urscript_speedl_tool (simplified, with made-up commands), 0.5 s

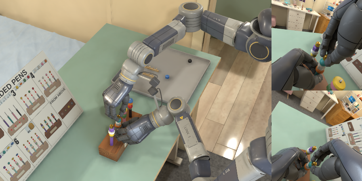R -62 955 855, 0 100 1, -76 0 -65, 6, tips 15 36 124, 24 58 126, 6 56 125, -10 40 65, -21 39 59. L -63 1026 854, -69 57 44, 54 0 84, 4, tips 15 -38 124, 22 -56 125, 4 -59 124, -12 -53 122, -27 -55 109. Base. Camera 1111, 0 70 72, 100 0 0

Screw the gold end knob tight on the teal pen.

right: speedl(in_tool([0.001, 0.001, 0.000, 0.01, 0.00, 1.70]), a=5)
right: rq_move(255)
right: set_thumb([0.000, 0.002, 0.000])
right: set_index([0.000, -0.004, -0.002])
right: set_middle([0.000, -0.004, 0.000])
right: set_ring([0.000, -0.001, -0.005])
right: set_little([0.000, 0.002, -0.004])
left: speedl(in_tool([0.000, 0.000, 0.000, 0.00, 0.00, 0.00]), a=5)
left: rq_move(255)
left: set_thumb([0.000, 0.000, 0.000])
left: set_index([0.000, 0.000, 0.000])
left: set_middle([0.000, 0.000, 0.000])
left: set_ring([0.000, 0.000, 0.000])
left: set_little([0.000, 0.000, 0.000])
set_base([0.000, 0.000, 0.000])
